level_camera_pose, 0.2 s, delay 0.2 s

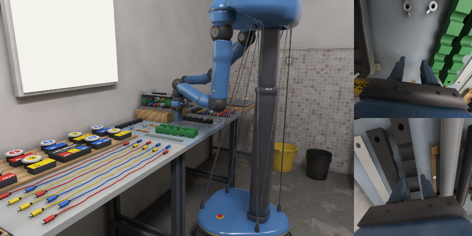R 67 423 2175, 0 100 0, 85 0 -52, 40. L 4 396 1597, 0 100 0, -52 0 -86, 42. Base. Camera 456, 0 23 97, 100 1 0
R517606794500600500585500448040 L501599649500600500448500414042 B500500500

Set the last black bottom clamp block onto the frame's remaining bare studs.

R517609794500600500585500448040
